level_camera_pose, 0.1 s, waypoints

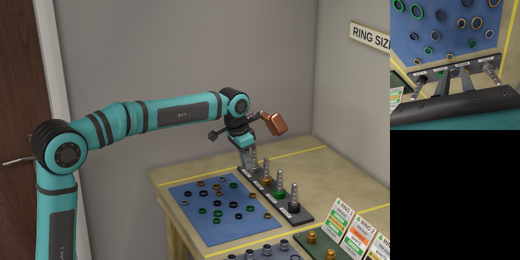R 126 879 1599, 19 98 7, -36 0 93, 24. Camera 999, -2 43 90, 100 4 0
R532720650519598507464500593024

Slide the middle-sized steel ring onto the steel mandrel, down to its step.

R537717672519598508464500593014
